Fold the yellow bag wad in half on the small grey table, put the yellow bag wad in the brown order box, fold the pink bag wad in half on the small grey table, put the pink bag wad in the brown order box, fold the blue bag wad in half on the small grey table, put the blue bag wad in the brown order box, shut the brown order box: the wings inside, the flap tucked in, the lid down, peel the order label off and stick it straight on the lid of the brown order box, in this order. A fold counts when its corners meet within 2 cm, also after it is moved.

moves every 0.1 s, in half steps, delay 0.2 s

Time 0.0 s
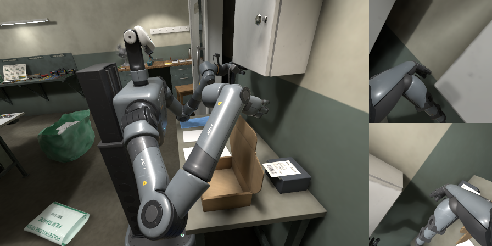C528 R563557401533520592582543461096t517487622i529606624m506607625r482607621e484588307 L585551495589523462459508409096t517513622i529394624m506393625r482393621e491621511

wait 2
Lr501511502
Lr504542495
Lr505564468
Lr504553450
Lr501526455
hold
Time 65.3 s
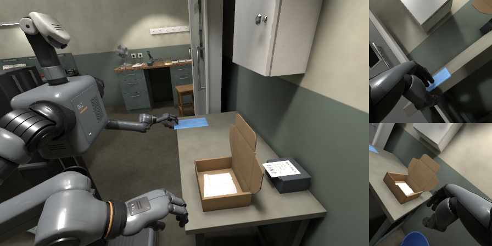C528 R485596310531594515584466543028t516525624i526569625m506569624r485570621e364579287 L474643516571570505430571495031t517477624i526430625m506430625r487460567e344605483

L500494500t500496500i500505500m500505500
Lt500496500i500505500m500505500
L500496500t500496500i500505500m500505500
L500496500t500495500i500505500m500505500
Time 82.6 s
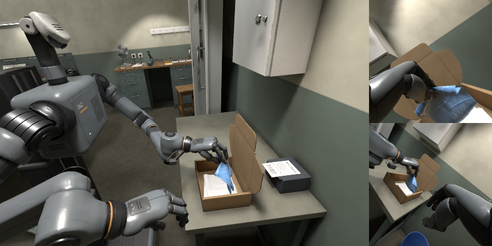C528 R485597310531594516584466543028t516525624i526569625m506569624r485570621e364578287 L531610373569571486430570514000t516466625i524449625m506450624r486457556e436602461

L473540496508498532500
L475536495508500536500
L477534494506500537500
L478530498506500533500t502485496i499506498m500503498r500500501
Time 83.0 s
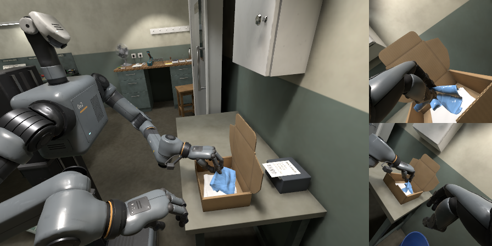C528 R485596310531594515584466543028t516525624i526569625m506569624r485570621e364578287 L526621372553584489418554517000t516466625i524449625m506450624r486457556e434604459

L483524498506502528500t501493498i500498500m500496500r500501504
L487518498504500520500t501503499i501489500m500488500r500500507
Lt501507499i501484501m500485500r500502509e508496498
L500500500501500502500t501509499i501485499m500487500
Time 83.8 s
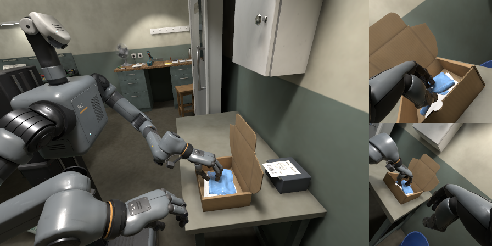C528 R485597310531594516584466543028t516525624i526569625m506569624r485570621e364579287 L520628372530595494407531519023t517473624i525433625m506433625r487460566e435603456

R522496504501504506500 L500496500501500511500t500502500i500498500m500497500e513486500
R547490511504506512500 L500486500504500520500e532470501
R573486518507508517500 L500468500504500520500t500502500e544456506
R591482522509512520500 L497452504504500516500e541456510
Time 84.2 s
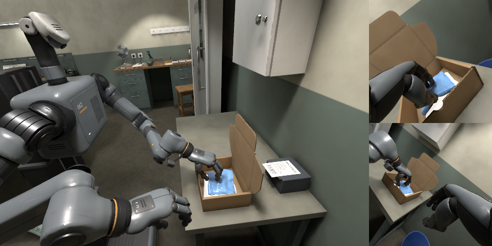C528 R488596311528595516585468541028t516525624i526569625m506569624r485570621e367578286 L520627372525597495405526519026t517474624i525432625m506432624r487460566e437602456

R599478524509514520500 L496440522502494504500e531464529
R599476524509514520500 L493440547498488492500e518478547
R589478523508512519500e610424489 L495450562497486490500e498500547
R580480518507512517500e596432501 L498460569499486494500e484512538
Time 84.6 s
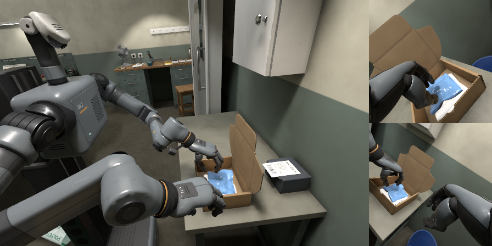C528 R508592316515597521593479531028t516525624i526569625m506569624r485570621e390568277 L519617375519598497403519517028t517475624i525431625m506431624r487460566e445593459

R580480514507514517500e593476514 L502462572500488496500
R584480514508512516500e605530530 L507460573501490502500
R588482521509512518500e613550546 L511458576501492506500
R594482527508512519500 L516454580502492508500
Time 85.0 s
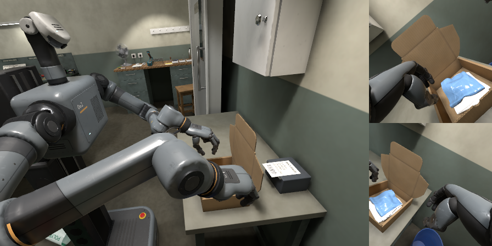C528 R526587320503597525597491522028t516525624i526569625m506569624r485570621e413556277 L519607390524597498403524507028t517475624i525431625m506431624r487460566e443594469

R595480529508512519500 L517450586500492509500
R578482524506510515500 L525446584495492512500
R554488516504506512500 L536446576488492516500
R527494508 L549450558480494518500
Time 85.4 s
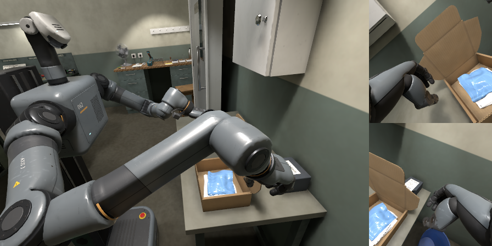C528 R546583325491594532599505513028t516525624i526569625m506569624r485570621e438562289 L522597408517598499402517501028t517475624i525431625m506431624r487460566e443592477

L557456538474496519500
L560464523471498518500
L559470514470500516500
L551476511475498513500
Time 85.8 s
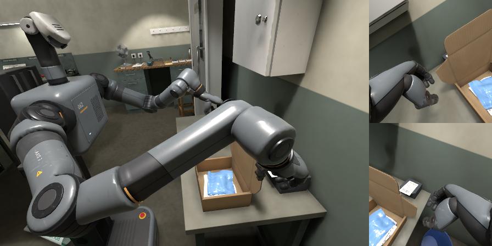C528 R551582326488593533599509511028t516525624i526569625m506569624r485570621e447561296 L533586420504598483400503495028t517475624i525431625m506431624r487460566e446586479

L539482509481498510500
L521490505489500506500
hold
hold
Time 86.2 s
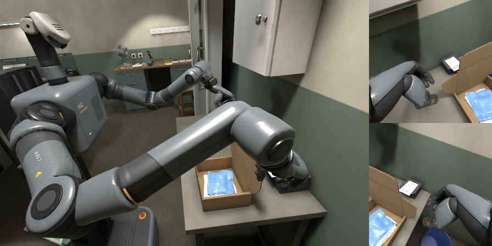C528 R551582326488594533599508511028t516525624i526569625m506569624r485570621e447561296 L543581421494594466400492496028t517475624i525431625m506431624r487460566e452580475

hold
hold
hold
R505506522 L508510485
R509512543 L514518467
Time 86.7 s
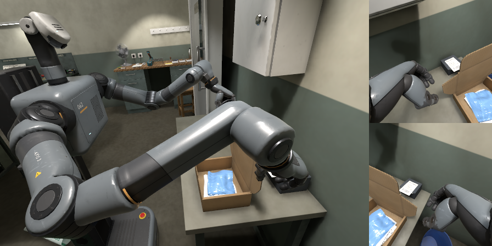C528 R551582326488594533599508511028t516525624i526569625m506569624r485570621e447561296 L543581421494594466400492496028t517475624i525431625m506431624r487460566e452579475

R510518553 L516524458500498500500
R509520552 L513528457
R503524548 L508528460
R499526541t500504500i500497500m500498500r500497500 L503528464t500497500i500502500m500503500
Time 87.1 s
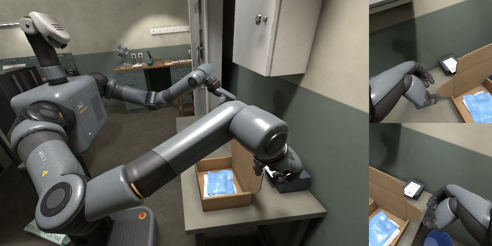C528 R553584334488594533599508511028t516525624i526569625m506569624r485570621e449562298 L546585415494594466400492495028t517475624i525431625m506431624r487460566e453579471

R496526534t500506500i500495500m500496500r500495500 L501524468t500494500i500505500m500505500
R497522529r500495500 L502522474e502500490
R498514517t500505500i500495500m500496500r500494500 L500512484t500495500i500505500m500505500
Rt500505500i500495500m500496500r500494500 L500504496t500496500i500505500m500505500
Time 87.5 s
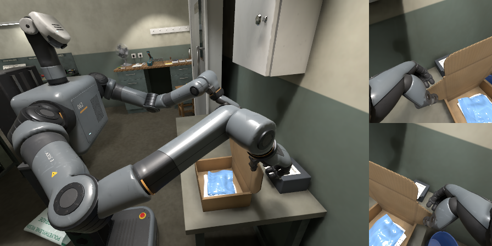C528 R553589342488594533599508511026t516526624i525568625m506568624r486568621e450566301 L547590408494594466400492495026t517474624i525432625m506432624r487460566e453580466

Ri500495500m500496500r500494500 Lt500496500i500505500m500505500
Rt500505500i500495500m500496500r501494500 Lt500496500i500505500m500505500
Rt500505500i500495500m500496500r501494500 Lt500496500i500505500m500505500
Rt500505500i499495500m500496500r501494500 Lt500495500i500505500m500505500
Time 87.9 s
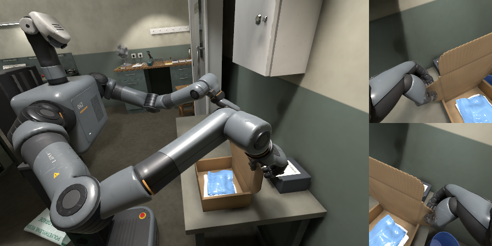C528 R553592345488594533599508511012t517533624i525561625m506563624r486560621e450567301 L547593405494594466400492495012t517468624i525439625m506439625r487460566e453580465

Rt500505500i499494500m500496500r500495500 Lt500495500i500505500m500505500
Rt500501500i499495500m500496501r500499499 Lt500495500i500505500m500505500
Rm500496500 Lt500499500i500501500m500501500
Ri500499499m500495500 Lt501490496i500505497m500504497r500500499
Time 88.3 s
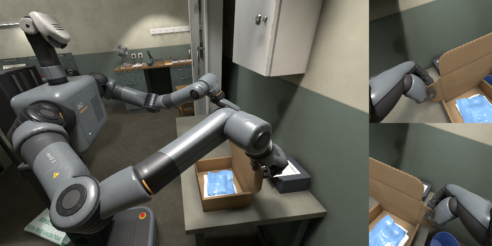C528 R553592345488594533599508511003t517537624i524555625m506558624r487554622e450567301 L547593405494594466400492495002t517463624i524445625m506445625r487460566e453580465

R498500501501510502500t501508498i500495498m500499499 L497500499499490503500t503480492i499509496m500508495r500500497
R494500501500522504500t502518494i499490496m500498498r500499500 L495500498499478507500t503474488i499513494m500512493
R491500500500530504500t503526489i499486494m500496497r500498499 L492498498498470508500i499512495r500500497
R488500499500534504500t504528488i499484494m500493497r500496498 L490498498497466511500i499512495r500500497
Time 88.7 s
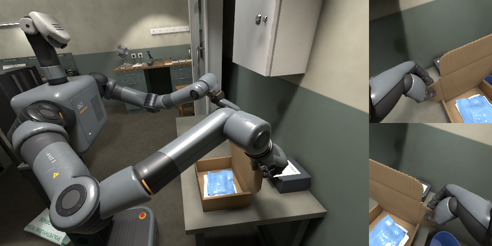C528 R553592345489593534599509508000t516537624i524553625m506554625r487554621e449567301 L547593405495594465401491492000t517461623i524446624m506446624r487460565e453580465

R489500501501534506500i499484493e493498490 L489500497497466511500t504476489e505492497
R490500503501536506500t504526489 L491500496496464509500r500500497e508486502
R489500506501536506500i499485493 L491500496494464510500e506488494
R489502506503536505500 L490500494494464510500t505476489m500514493r500499497e508486494
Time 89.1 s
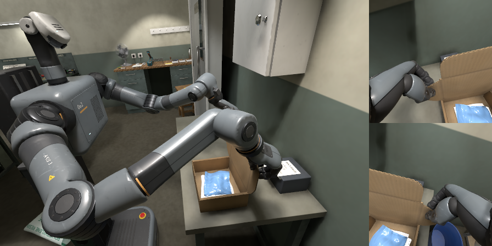C528 R551591345494593536598513484000t516539624i524552625m506554624r487555621e447567298 L545593404497592462407484468000t515460623i524447624m506445624r487460561e454580463

R489502506503536505500 L489500492494464510500e507488492
R490502507504536507500 L491500491493466508500e507488492
R491502509504536507500t506527488i499486494m500494497 L492500489491466509500t507475489i499509496r500499498e508486494
R490502512506536506500 L492500489490464507500e508484494
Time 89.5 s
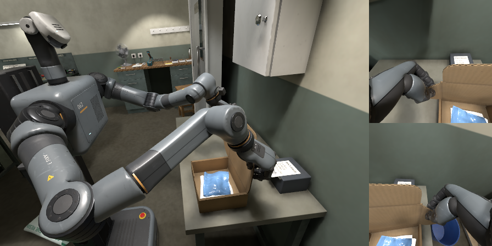C528 R549591345501592538589517458000t515539624i524552625m506554624r487556621e447568298 L543593404502591458420476444000t515461623i524449624m506444625r487459558e455577462

R490502512505536504500 L493500488490464507500e507484492
R491502514505536504500 L492502486489464506500e505490488
R491502514506534503500 L492502486487464505500e505490493
R491504514508534502500i499484492r500498499 L492502486487464505500e503490494
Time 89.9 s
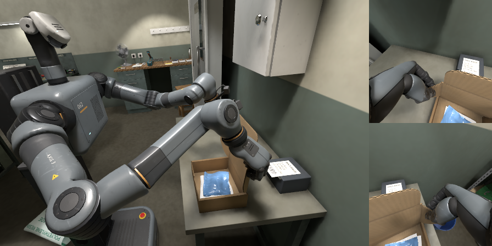C528 R547591346508592539573521435000t516539624i524553625m506554624r487554620e448568300 L542592403509589455439469427000t515461623i524448624m506445624r487458557e456574462

R490504515507536501500 L491502487488466502500e504492498
R488504516508536498500 L487504484486466499500e501500502
R485506515510534497500 L487506484484464495500e496512497
R485506515510534497500 L487506484484466495500e494514497
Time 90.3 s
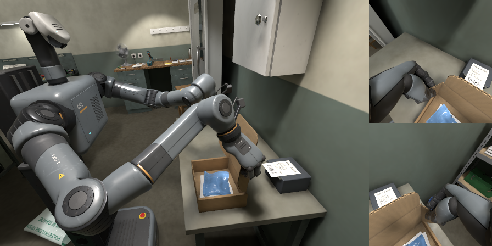C528 R546591348518590539552525419000t516539624i524553625m506554624r487554619e450570302 L541592401521586453462463415000t516462623i524447624m506444624r487458556e457572461

R486508516509534495500 L489508483483466493500e496508502
R488510516511532494500 L488508482482466492500e494512501
R481512515513530491500 L483512482480470488500
R473516512513528486500 L474516482480474484500
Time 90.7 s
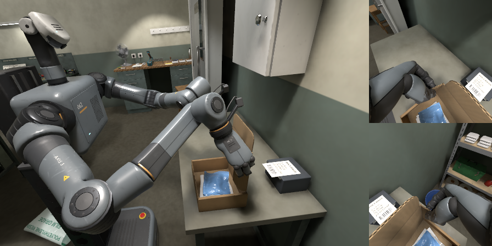C528 R543591349532587537530528409000t516539624i524554625m506555624r487554619e450574305 L538593399538580454484457411001t516462623i524447624m506442624r487458556e457573460

R460522510511516478500 L462524484484484474500
R449532507509504470500 L450532488491496466500e452580525
R446538504509498466500 L448540492495502464500e440590519
R450542504509494466500 L451544490498502462500e435586514
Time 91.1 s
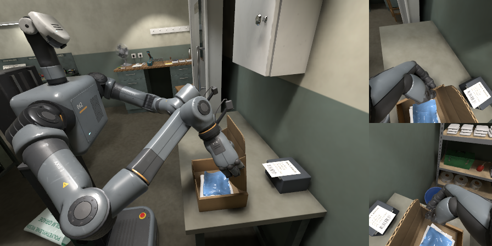C528 R537593350550579534515531406000t516539624i524554625m506555624r487554620e445580303 L532594397557570458494452412003t515464623i524447624m506442625r487458556e454580462

R457546505510492468500e408546472 L456546490503502464500t508472488i499509496r500499500e445566516
R460548506508490468500e398562491 L459550490508502468500e447556510
R463550504505486468500e391564504 L464550492512500471500e441556495
R467550502505484468500e385558514 L466550491514498472500t508474489i499511496m500519490e438556481
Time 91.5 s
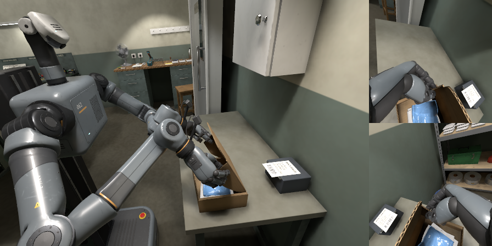C528 R526599349569561538524529408000t516539623i524554625m506556624r487555620e426588294 L521601396575553461482460410002t515463623i524447624m506441626r486458556e442596465

R470550503505484468500e386554525 L468550492517494473500e433552472
R474550502504484469500t507526489m500491495e390548536 L474550494518492474500e428550463
R479546502504484473500e405542542 L478544496518492479500e428544459
R481538503502486478500e423532543 L482536496514494484500e434534461
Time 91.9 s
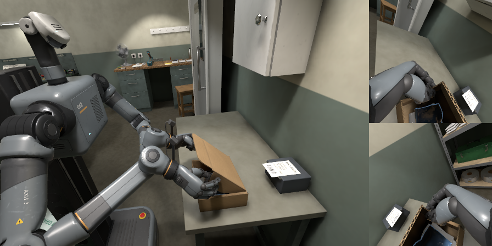C528 R519608348580541545539523411000t515539623i524554625m506557625r487556621e402601297 L514609396588539471479476405000t516461623i524446625m506443626r486457556e430607461

R488526504501490488500e454516529 L491524496509498491500e455520474
hold
Lt506476490i499513495m500514492
hold
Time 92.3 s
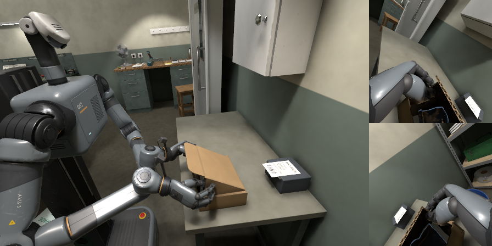C528 R515614348582526550548515413000t515539624i524554625m506557625r487556621e386608306 L510615396594528480482490402000t517460623i524446625m506445625r486457556e417614454

Rt506521492i499486495m500492497r500497499 Lt506478491i499512495m500513493
R499506503t502508498i500495499m500497499r500499500e497500499 Lt505484494i499509496m500510494
Rt500499500i500501500m500501500r500501500e493504504 Lt505488496i499507497m500509496
Rt500499500r500501500 Lt504490497i500505498m500507496
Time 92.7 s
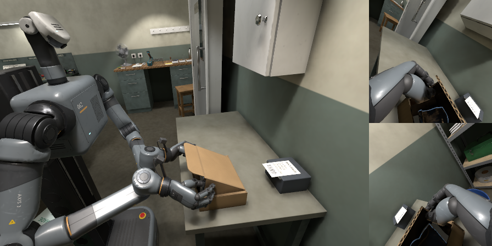C528 R515614348583526550548514413001t515539624i524554625m506557625r487556621e386608306 L510615396594528480482490402000t517460623i524446625m506445625r486457556e416615453

Rt500499499i500502499m500502499r500502500 Lt504492498m500506497
Rt500498500m500502500r500502500 Lt503493498i500504499
Rt501495500i501505500m500505500r500504500 Lt502494498m500505497
Rt501490500i501511499m500509499r499508500 Lt501495499i500503499m500505498r500500501
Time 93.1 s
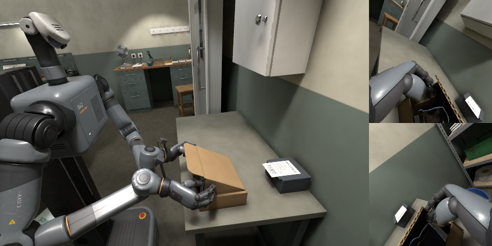C528 R515615348582526551549515414005t515536624i524557625m506559625r486558621e385609307 L510616396594528480482490402000t518461623i524445625m506445625r486457556e416615453

Rt501486500i502517499m500513500r499512500 Lr500501502
Rt501483500i502521498m500513500r499514500 Lt501495499m500504498
Rt501482500i502518500m500515501r498517500 Li500502499r500501502
Rt501481500i501516501m500516501r498520500
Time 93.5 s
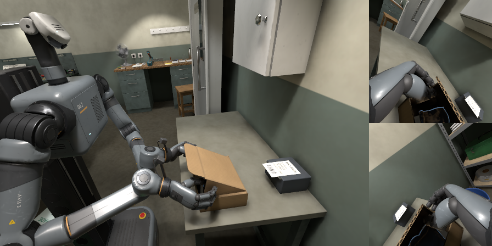C528 R515615349581527552550516415029t516525624i526570624m506570624r486568621e385609307 L510616395593529479481490402001t518462624i524446625m506445625r487458558e416615453

Rt500481500i501515501m500518500r499517501 Lt501495498r500500502
Rt500483500i501515500m500520500r498517500
Ri501509500m500515499r499512499 Lt500496499
Rt500493499i501506500m500508499r499509499 L500502500r500501501
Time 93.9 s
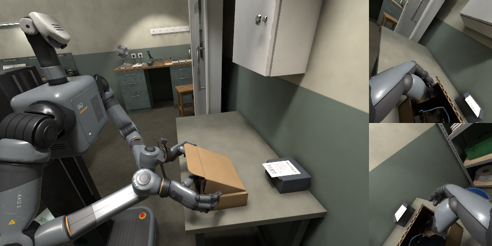C528 R515615349581527552550516415072t517503624i528592625m506590625r484590622e385609307 L510616395593529479481490402001t518462624i524445625m506445625r487458560e417615453

Li500502500
hold
hold
R499500498e495504507
Re491508514
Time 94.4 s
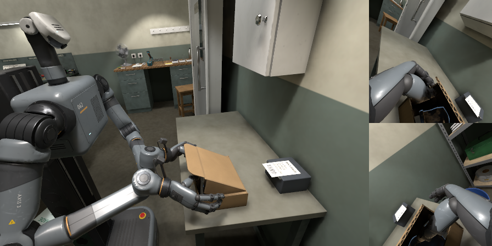C528 R515615349581527552550516415091t516493623i529601625m506601624r483601621e385609307 L510616395593529479481490402001t518462624i524445625m506445625r487459561e416615453

Re491508516
R497498499e489508517
R482488496e474506519
R465478494e457504521
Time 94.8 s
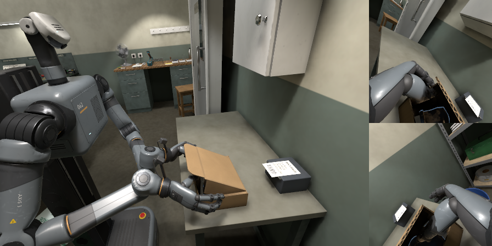C528 R515615348581527552550516415092t516493623i529601625m506601624r483601621e384610309 L510616395593529479481490402001t518462624i524445625m506445625r487459561e416615453

R454472491e444498519
R452470483e446484501
R469476460496498502500e464468467
R491482437488494504500e486456440
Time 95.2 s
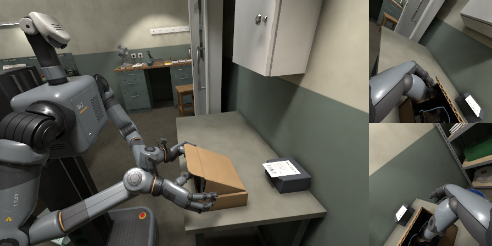C528 R509612347581527552550516415092t516493623i529601625m506601624r483601621e375610313 L510616395593529479481490402001t518462624i524445625m506445625r487459561e416615453

R506482440481488508500
R514478454474486511500
R517472473472484511500
R518470486472484511500
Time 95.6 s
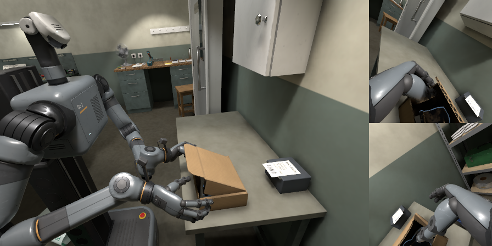C528 R504606336577534553553511416092t516493623i529601625m506601624r483601621e371601302 L510616395593529479481490402001t517463624i524445625m506445625r487459561e416615453

R518466500470486512500e550428437
R518464508470486512500e556424443 Lt499495498m500503499
R518462513470484512500
R519462515470484512500
